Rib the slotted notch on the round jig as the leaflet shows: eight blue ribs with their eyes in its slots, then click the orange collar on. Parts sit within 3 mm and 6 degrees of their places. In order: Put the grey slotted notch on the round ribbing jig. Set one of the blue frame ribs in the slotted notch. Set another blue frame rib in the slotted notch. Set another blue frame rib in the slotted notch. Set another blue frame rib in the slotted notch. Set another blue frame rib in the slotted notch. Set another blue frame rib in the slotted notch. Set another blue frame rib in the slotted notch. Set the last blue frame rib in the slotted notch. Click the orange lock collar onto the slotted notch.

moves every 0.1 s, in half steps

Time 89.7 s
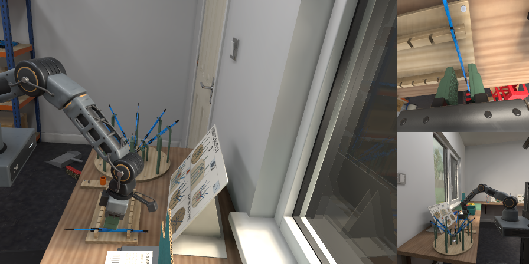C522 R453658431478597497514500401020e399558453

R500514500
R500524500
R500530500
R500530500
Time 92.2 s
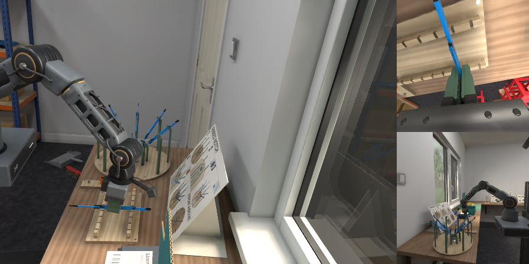C522 R453648440484599499503500400002e395548458

R499416574500516492500
R500418578500514490500
R501422582501514488500
R503426585501516488500
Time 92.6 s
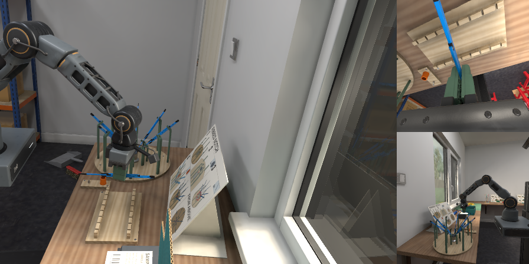C522 R453631457492600500492499400002e386535467

R504430587499516487500
R506434590499516487500
R507440594499516485500
R510446597498518483500
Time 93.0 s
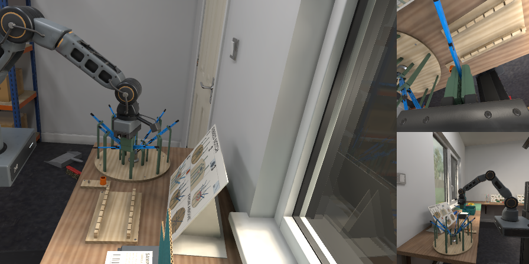C522 R454616477503600499479499402002e377528475

R512456599496518483500
R513466602496518483500
R517478605494520480500
R520492607493522478500
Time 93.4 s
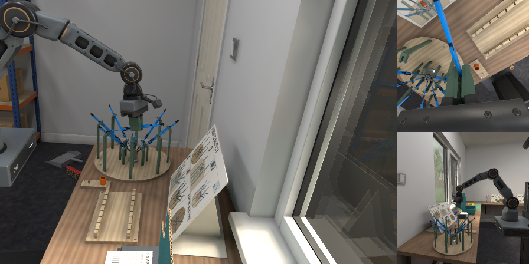C522 R457608499516598493465499406002e373526484

R523510604491522477500
R526526601489522477500
R527544588489522477500
R527562578487520474500
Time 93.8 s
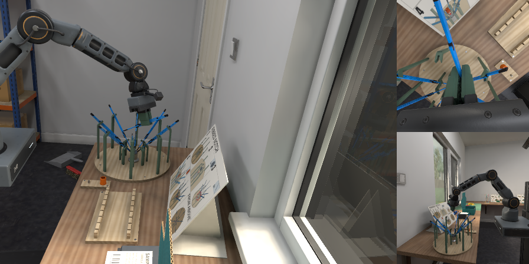C522 R462612519529594482452498412002e378532497

R525570561487518476500
R519568543488516481500
R513554524491510486500
R506536510494506490500
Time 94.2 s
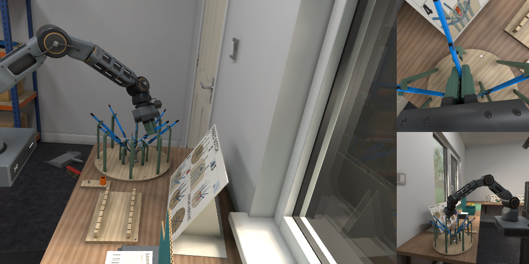C522 R467627531541585468440499420002e384543507

R502516500
R500506498
hold
hold
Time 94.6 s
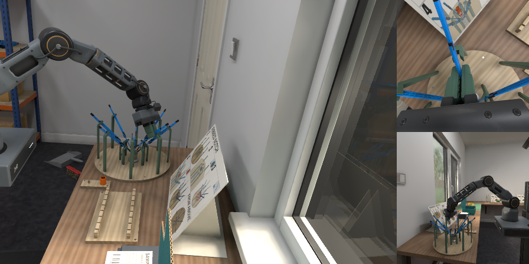C522 R467630532542584467439499421002e385545508

hold
R500504498
R502510499498500501500
R502516499
R503518497
